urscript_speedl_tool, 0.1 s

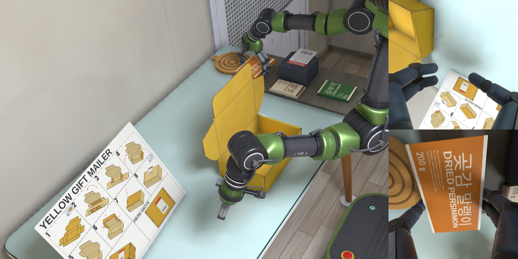R 92 1058 1579, 0 100 0, 78 0 -62, 88, tips 0 -54 145, 12 52 147, -12 52 147. L -48 967 836, -16 83 53, -39 44 -81, 47, tips 0 33 129, 12 -32 131, -12 -32 131. Base. Camera 1114, -9 65 76, 99 14 0

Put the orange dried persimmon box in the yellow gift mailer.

speedl(in_tool([-0.126, 0.052, -0.100, 0.00, 0.00, 0.00]), a=5) # right
rq_move(106) # right
set_thumb([0.000, 0.000, 0.000]) # right
set_index([0.000, 0.000, 0.000]) # right
set_middle([0.000, 0.000, 0.000]) # right
speedl(in_tool([0.000, 0.000, 0.000, 0.00, 0.00, 0.00]), a=5) # left
rq_move(158) # left
set_thumb([0.000, 0.000, 0.000]) # left
set_index([0.000, 0.000, 0.000]) # left
set_middle([0.000, 0.000, 0.000]) # left
set_base([0.000, 0.000, 0.00])
